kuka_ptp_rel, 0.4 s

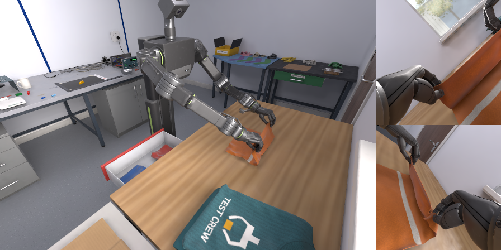R joints 84 27 -123 58 -6 13 104, 685 -133 859, 21 19 -96, 71 64 28, 0, tips 13 38 102, 18 49 105, 3 49 105, -11 44 102, -23 46 92. L joints 33 21 -43 78 -13 -30 52, 678 107 860, 57 -10 -81, -80 15 -58, 0, tips 13 -38 102, 18 -48 105, 3 -46 104, -11 -42 102, -23 -44 92. Torso joints 740. Base. Camera 863 -822 1412, -54 64 -54, 77 63 -3

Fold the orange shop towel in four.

R: PTP_REL {A1 7.51, A2 -4.24, A3 -13.80, A4 4.48, A5 0.59, A6 0.47, A7 8.95}
R: SET_thumb({thumb_x 0.0, thumb_y 1.0, thumb_z -0.5})
R: SET_middle({middle_x 0.7, middle_y -0.9, middle_z -0.5})
R: SET_ring({ring_x 0.0, ring_y -0.9, ring_z 0.0})
R: SET_little({little_x -0.1, little_y -1.0, little_z 0.0})
L: PTP_REL {A1 -6.15, A2 1.41, A3 1.82, A4 7.19, A5 -3.95, A6 -1.84, A7 1.05}
